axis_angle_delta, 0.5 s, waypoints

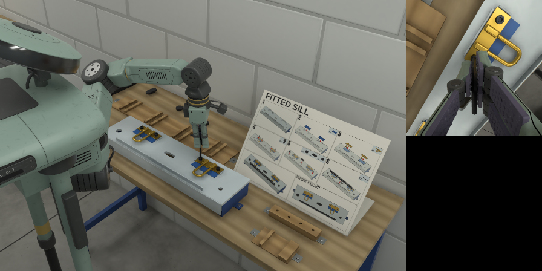R 592 -60 142, 4 -5 -100, -76 -65 0, 5. Base. Camera -156 -898 976, 54 60 -59, 75 -67 1

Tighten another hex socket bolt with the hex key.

position: -0.5 -0.1 0.0; rotation: 0.00 0.00 -1.00 67.3; gripper: 0.0
base: 0.1 -0.1 0.0
